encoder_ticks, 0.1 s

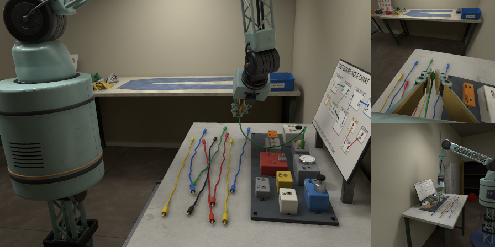R joints 78 59 114 77 48 21, 403 -588 127, 69 23 -68, 18 -97 -15, 12. Torso joints 348. Base. Camera -886 -612 501, 93 18 -31, 17 -98 -5
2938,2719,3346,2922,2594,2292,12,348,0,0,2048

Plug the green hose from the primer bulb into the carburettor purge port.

2912,2661,3336,2762,2518,2490,7,348,0,0,2048
